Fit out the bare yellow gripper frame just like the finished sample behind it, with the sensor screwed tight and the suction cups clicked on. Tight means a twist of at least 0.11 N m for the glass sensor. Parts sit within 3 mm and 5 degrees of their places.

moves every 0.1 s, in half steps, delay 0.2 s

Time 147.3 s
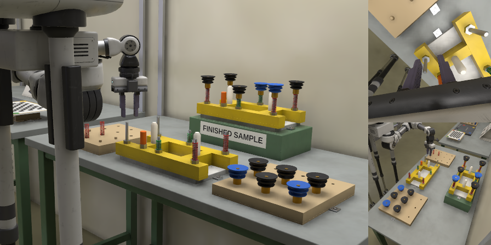C512 R454578631500600499592500539032e372531595

R435504591
R435506591
R437512590
R442524585
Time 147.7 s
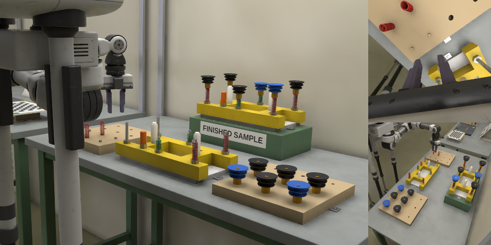C512 R442578647500600499592500539032e371533594

R449534574
R462540557501500502500
R478538535
R492528515
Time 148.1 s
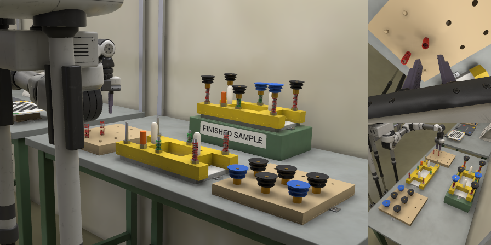C512 R430583663500600499592500539032e371537595

hold
R500502500
hold
hold
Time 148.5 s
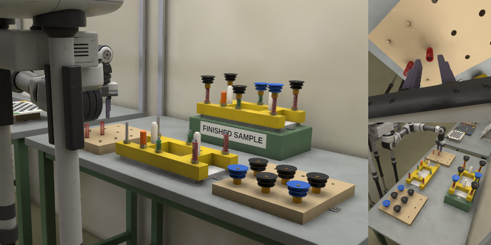C512 R428588666500600499592500539032e372540597

R502512499
R502524499
R500538500
R500542500
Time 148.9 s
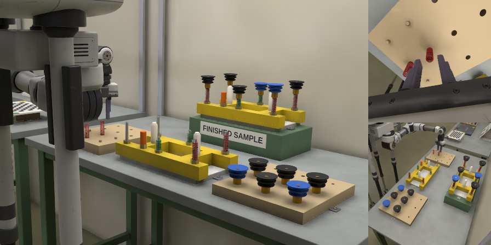C512 R428589666500600500592501539032e372540596

R499536498
R500526500
R500514500
hold
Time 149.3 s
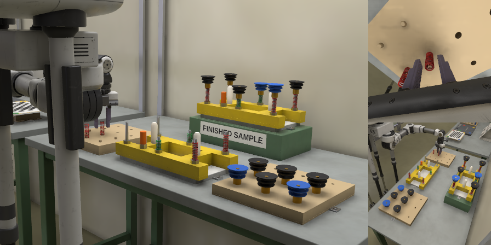C512 R428597666500600499592501539032e371544596

hold
R500500500500500500468
hold
hold
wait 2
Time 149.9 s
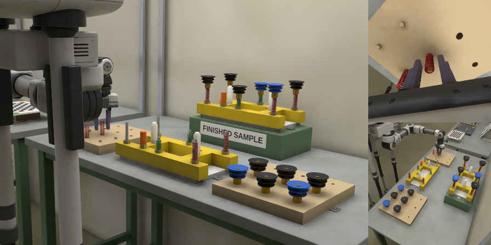C512 R428598666500600500592500539032e371545596

hold
R500496500
R503482497
R513466494
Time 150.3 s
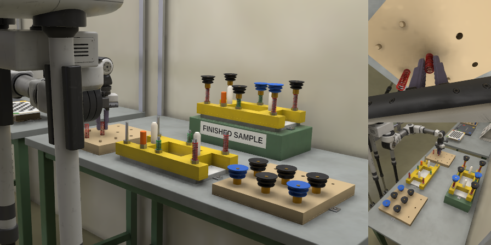C512 R428598666500600499592500539016e371544596

R540452480
R570446469
R588448460
R593454457
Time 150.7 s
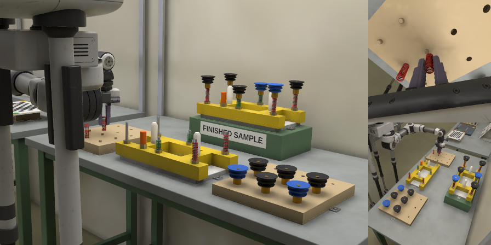C512 R433591663500600500592500539016e373540598

R596458453
R598460453
R598462453
R596464453
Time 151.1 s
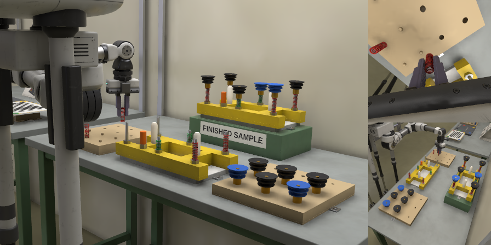C512 R453581654499600500592501539016e382534604

R593468457
R584476462
R564488470
R542498480
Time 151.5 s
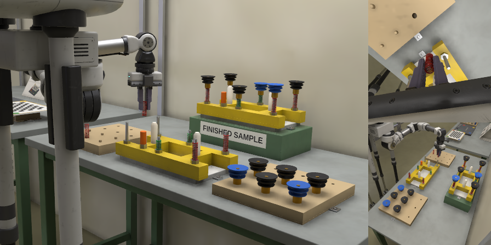C512 R471575646499600500592501539016e390529609

R520502489
hold
hold
hold
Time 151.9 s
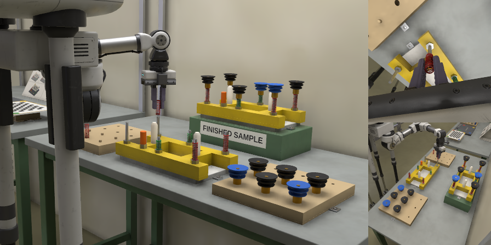C512 R481573642499600500592501539016e397528612

hold
R500504500
R500508500
R500512500502500499500
R500516500
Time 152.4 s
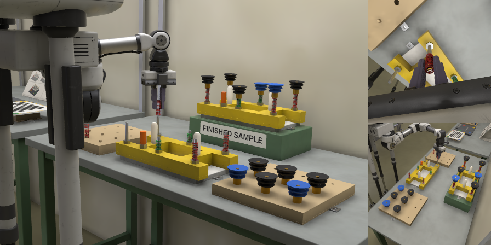C512 R481574642499600500592501539016e397528612

R500530500
R501548502
R500558500
R500554500
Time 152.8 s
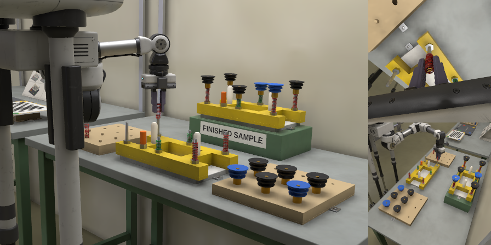C512 R481579642500600500592500539016e396531612

R500538500
R500524500
R500516500
R500512500
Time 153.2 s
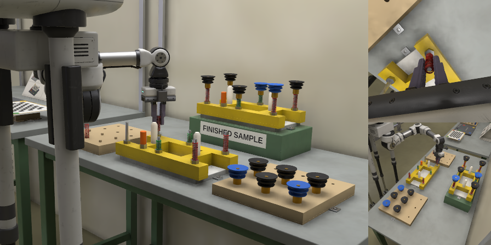C512 R481588642500600500592500539016e396535613

R500508500
hold
hold
R500502500500500500512
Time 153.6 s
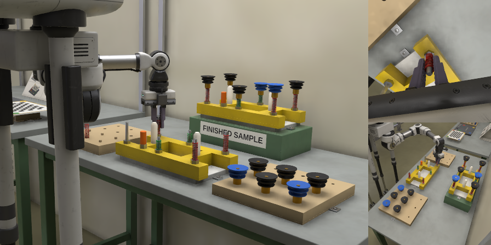C512 R481590642500600500592500539016e395536613

hold
hold
hold
hold
hold
